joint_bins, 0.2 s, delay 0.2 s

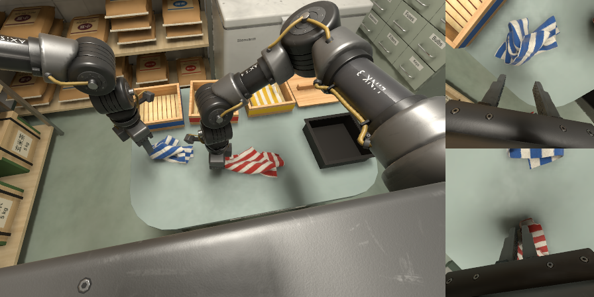R joints 85 2 -122 100 -59 -10 106, 420 -51 31, 0 0 -100, 99 -17 0, 9. L joints 100 20 -123 108 -59 1 120, 481 170 132, 0 0 -100, -82 -57 0, 50. Torso joints 803. Camera 115 -12 681, 48 -9 -87, -18 -98 0

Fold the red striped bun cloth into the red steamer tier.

128 128 128 128 128 128 128 47 128 128 128 128 128 128 128 117 128
